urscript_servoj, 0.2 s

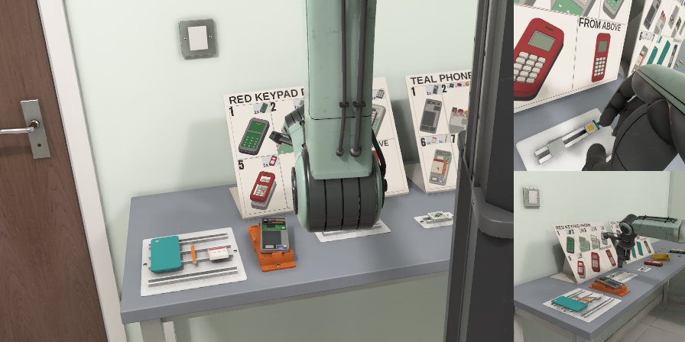R joints 74 -4 97 -31 -63 56, 131 -478 859, 2 -11 -99, -53 -84 9, 14, tips 22 33 128, 23 80 131, 8 52 90, -13 48 79. Torso joints 790. Base. Camera 8 562 1350, 27 -89 -37, -96 -26 -6
servoj([1.2950, -0.0704, 1.6905, -0.5395, -1.0985, 0.9799])
rq_move(223)
set_thumb([0.022, 0.033, 0.128])
set_index([0.023, 0.080, 0.131])
set_middle([0.008, 0.052, 0.090])
set_ring([-0.013, 0.048, 0.079])
set_torso([0.790])
set_base([0.000, 0.000, 0.0000])

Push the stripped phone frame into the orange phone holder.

servoj([1.3425, -0.1245, 1.7482, -0.3945, -1.0061, 0.7721])
set_thumb([0.022, 0.032, 0.128])
set_index([0.023, 0.080, 0.130])
set_ring([-0.013, 0.049, 0.079])
